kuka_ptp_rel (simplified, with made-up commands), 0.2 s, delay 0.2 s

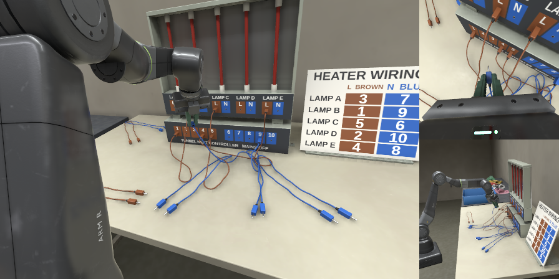R joints 3 34 62 10 61 -23, 700 -61 172, 42 13 -90, 29 -96 -1, 12. Torso joints 322. Base. Camera 45 -176 430, 89 8 -45, 5 -99 -9

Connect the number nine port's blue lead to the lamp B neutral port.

PTP_REL {A1 -1.59, A2 4.00, A3 -5.85, A4 -6.18, A5 2.94, A6 14.04}
GRIP(0.0)
